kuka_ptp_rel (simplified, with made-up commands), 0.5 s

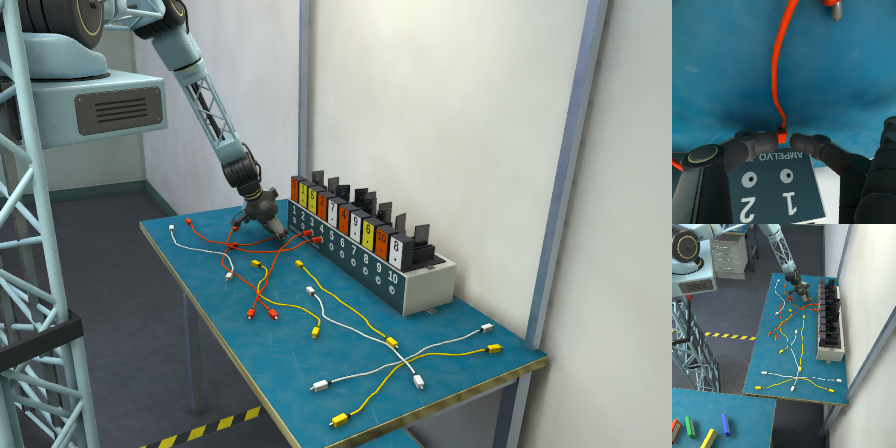R joints -39 87 -22 84 -9 -15 -23, 799 244 820, 51 1 -86, 23 96 15, 13, tips 0 -19 158, 30 125 157, 0 17 160, -30 125 157. Torso joints 843. Camera -369 -868 1493, 74 56 -37, 61 -79 4

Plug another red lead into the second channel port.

PTP_REL {A1 -0.54, A2 0.75, A3 -0.60, A4 -0.31, A5 0.92, A6 -0.54, A7 0.13}
GRIP(12.9)
